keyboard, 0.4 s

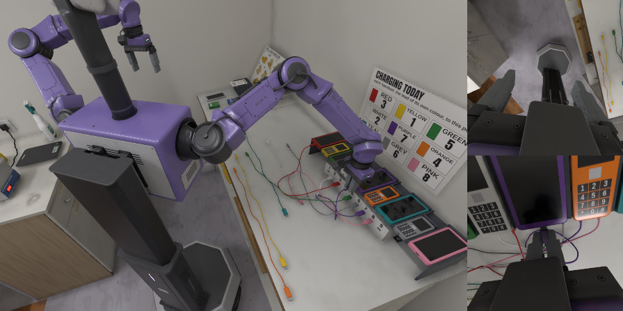R 383 715 565, 0 100 0, 29 0 -96, 11. L -384 341 928, 0 100 0, 95 0 -33, 94. Base. Camera 828, -6 67 74, 100 9 0

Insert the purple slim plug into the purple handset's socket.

R> d11 r1 w3 x11
